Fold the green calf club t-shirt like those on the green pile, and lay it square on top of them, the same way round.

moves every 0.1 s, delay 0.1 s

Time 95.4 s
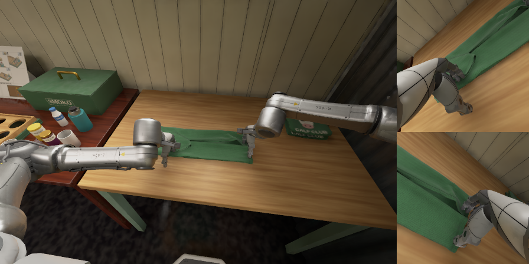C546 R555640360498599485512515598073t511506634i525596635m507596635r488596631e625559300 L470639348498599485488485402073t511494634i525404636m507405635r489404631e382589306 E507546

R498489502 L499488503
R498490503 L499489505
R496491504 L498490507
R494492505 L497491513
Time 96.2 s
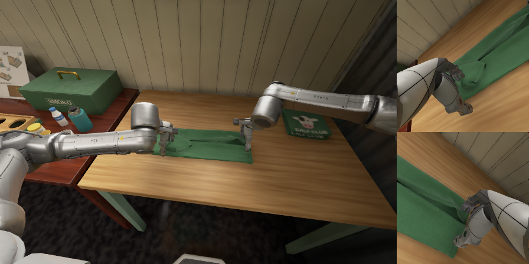C546 R551633364499599484512516598074t511506634i525596635m507596635r488596631e621555304 L468631357498599484488484402074t511494634i525404636m507404635r489404631e382583309 E507546

R488496504 L493496526
R490498501 L494499525
R492500500 L495500524
R492502500 L495503524
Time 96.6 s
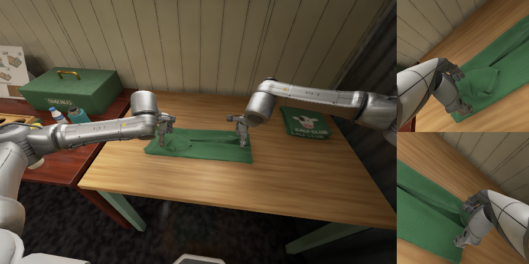C546 R546632366499599484512516598074t511506634i525596635m507596635r488596631e618555307 L466630368498599484487484402074t511494634i525404636m507404635r489404631e383580311 E507546

R492504500 L495504524
R493505499 L495505522
R494506498 L496506518
R496505498 L498506512
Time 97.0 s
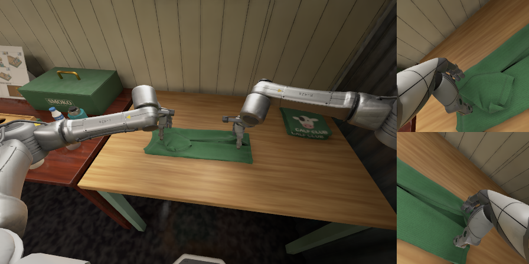C546 R543633367499599484512516598074t511506634i525596635m507596635r488596631e615557308 L463632378498599484487484402074t511494634i525404636m507404635r489404631e385580313 E507546

R499505497i500501500m500501500r500501500 L500506507t500501500m500499500r500499500
R500506496 L500506504
R500506495t500499500i500501500m500501500 L501507502i500499500m500499500r500499500
R500506494 L501508501r500499500
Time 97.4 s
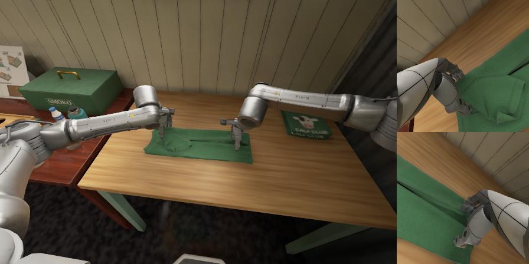C546 R542636366499599484512516598075t511506634i525597635m507597635r488597631e614558309 L463635382498599484488484402075t511495634i525404636m507403635r489403631e387581314 E507546

R500507493t500499500i500501500m500501500r500501500 L501508501t500501500i500499500m500499500r500499500
R500508493t500499500 L500508500i500499500r500499500
R499507493m500501500 L500508500t500501500
R499504495t500499500
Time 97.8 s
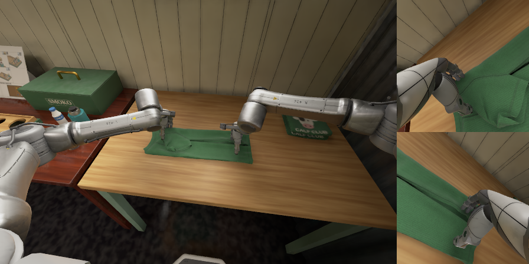C546 R541639364499599484512516598076t511505634i525597635m507597635r488598631e614560308 L463638383498599484488484402077t511495634i525403636m507402635r489402631e387583314 E507546

R500501497 L500502499
hold
hold
hold
